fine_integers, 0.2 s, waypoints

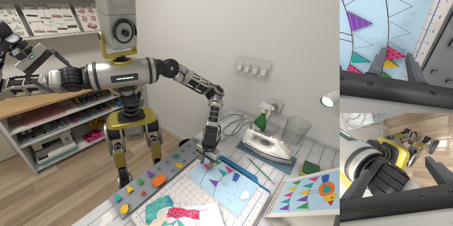R 127 -242 1264, -8 55 -83, 48 -71 -52, 110. L 349 323 807, 0 0 -100, -90 -44 0, 39. Base. Camera 832 -7 1489, -81 24 -54, 29 96 -2
12710,-24165,126385,-24687,-6655,-865,11000,34854,32284,80714,26623,-16647,-51,3915,0,0,0

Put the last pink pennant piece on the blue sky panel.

12713,-24186,126387,-24687,-6656,-862,11000,34828,32085,79714,26767,-16414,-51,3421,1,1,1
